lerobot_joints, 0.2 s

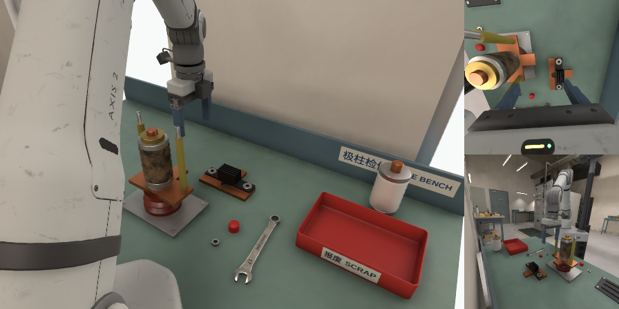R joints -68 37 89 0 54 -60, 281 551 220, 0 0 -100, 78 62 0, 90. Torso joints 526. Base. Camera 162 -135 594, 25 79 -56, 95 -30 0
{"j1.pos": -68.3, "j2.pos": 37.3, "j3.pos": 89.0, "j4.pos": -0.3, "j5.pos": 53.7, "j6.pos": -60.2, "grip.pos": 82, "t1.pos": 525.9, "forward.pos": 0.0, "left.pos": 0.0, "turn_left.pos": 0.0}

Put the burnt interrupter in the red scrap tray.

{"j1.pos": -71.3, "j2.pos": 31.1, "j3.pos": 93.2, "j4.pos": -0.2, "j5.pos": 55.9, "j6.pos": -57.3, "grip.pos": 82, "t1.pos": 525.8, "forward.pos": -0.1, "left.pos": 0.0, "turn_left.pos": 0.0}
